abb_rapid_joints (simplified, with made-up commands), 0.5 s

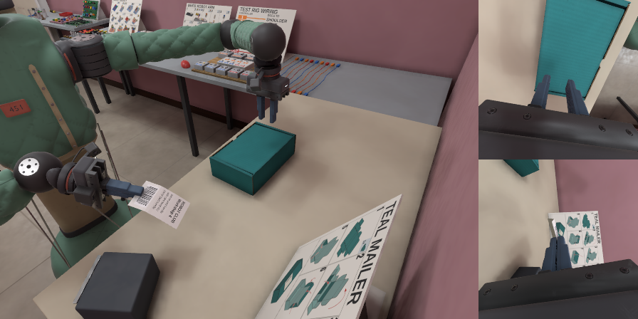R joints 64 41 -69 131 18 -54 -29, 710 42 165, 74 61 -26, 23 14 96, 0. L joints 88 68 -76 106 92 -101 -45, 727 459 171, 0 -1 -100, -99 -12 0, 28. Torso joints 514. Base. Camera 1189 -93 586, -58 53 -62, 71 70 -6
T_ROB_R: MoveAbsJ [64.1,40.5,-69.4,130.5,18.4,-53.7,-29.4], v10, fine, tool0;
T_ROB_R: g_MoveTo 0.2;
T_ROB_L: MoveAbsJ [87.8,67.7,-75.9,105.5,92.3,-101.3,-45.3], v10, fine, tool0;
T_ROB_L: g_MoveTo 28.1;
Set_torso [513.7];
Set_base [0.0,0.0,0.0];

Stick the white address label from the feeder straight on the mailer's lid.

T_ROB_R: MoveAbsJ [64.0,19.5,-73.1,125.2,5.0,-75.9,-22.6], v400, fine, tool0;
T_ROB_R: g_MoveTo 0.1;
T_ROB_L: MoveAbsJ [87.8,67.6,-75.9,105.7,92.3,-101.3,-45.1], v10, fine, tool0;
Set_base [0.0,0.1,0.0];
